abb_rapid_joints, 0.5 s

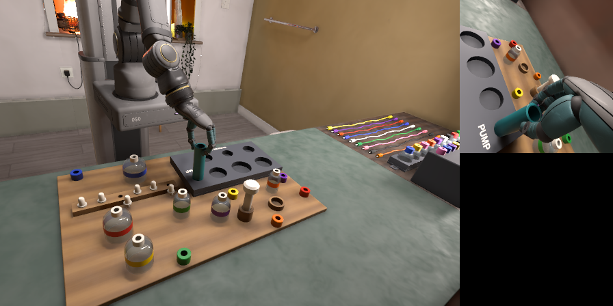R joints 5 14 -4 127 74 21 -99, 470 8 861, 2 1 -100, 91 40 2, 22, tips 13 23 104, 18 58 105, 3 56 105. Torso joints 496. Base. Camera 919 -292 1177, -64 57 -51, 60 79 13
MoveAbsJ [5.2,13.5,-3.8,126.8,74.2,21.2,-99.3], vmax, fine, tool0;
g_MoveTo 21.8;
Set_thumb [13.1,22.6,104.1];
Set_index [18.3,57.7,105.2];
Set_middle [3.2,56.4,104.7];
Set_torso [496.4];
Set_base [0.0,0.0,0.0];

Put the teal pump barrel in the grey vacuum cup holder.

MoveAbsJ [6.2,15.3,-2.8,126.9,78.7,20.7,-104.2], vmax, fine, tool0;
g_MoveTo 7.2;
Set_thumb [15.5,39.7,99.0];
Set_index [17.0,44.8,102.0];
Set_middle [3.4,53.1,103.4];
Set_base [0.0,-0.1,0.0];
